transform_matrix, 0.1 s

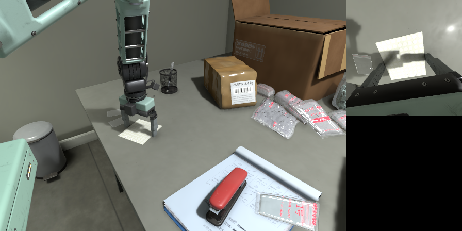R 527 295 14, -2 2 -100, 60 -80 -3, 110. Camera 413 -331 443, 31 79 -52, 92 -39 -5
matrix: 0.797 0.604 -0.017 0.527 0.604 -0.796 0.022 0.295 0.000 -0.028 -1.000 0.014; gripper: 0.110

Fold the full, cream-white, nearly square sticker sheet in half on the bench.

matrix: 0.797 0.605 0.001 0.522 0.605 -0.797 0.004 0.301 0.003 -0.003 -1.000 0.009
